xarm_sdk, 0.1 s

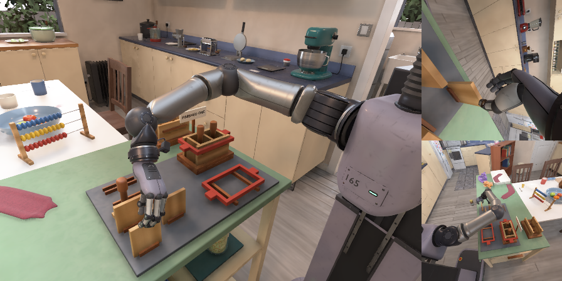R 525 -201 117, 37 8 -92, -22 98 0, 27, tips 13 19 104, 18 59 105, 3 59 105, -11 60 102. Base. Camera 601 182 514, -44 -76 -48, -88 48 5
arm.set_servo_cartesian([525.2, -201.3, 117.3, -179.9, 22.5, -167.1])
arm.set_gripper_position(289)
arm.move_thumb(12.5, 19.4, 104.4)
arm.move_index(18.0, 59.5, 105.4)
arm.move_middle(3.2, 59.4, 105.0)
arm.move_ring(-10.9, 60.2, 101.8)
base.move(0.0, 0.0, 0.0)

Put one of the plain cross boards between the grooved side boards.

arm.set_servo_cartesian([525.9, -202.2, 112.6, -180.1, 22.9, -167.2])
arm.set_gripper_position(291)
arm.move_thumb(12.6, 19.1, 104.4)
arm.move_middle(3.2, 59.9, 104.7)
